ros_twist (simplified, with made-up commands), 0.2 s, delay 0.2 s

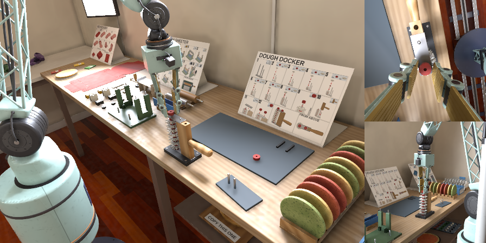R 489 -233 197, 0 0 -100, -93 36 0, 31. Camera -23 -1017 672, 50 71 -50, 76 -63 -13

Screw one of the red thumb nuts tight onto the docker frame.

twist: {linear: {x: 0.000, y: 0.000, z: 0.000}, angular: {x: 0.00, y: 0.00, z: 1.47}}
gripper: {position: 0.031}
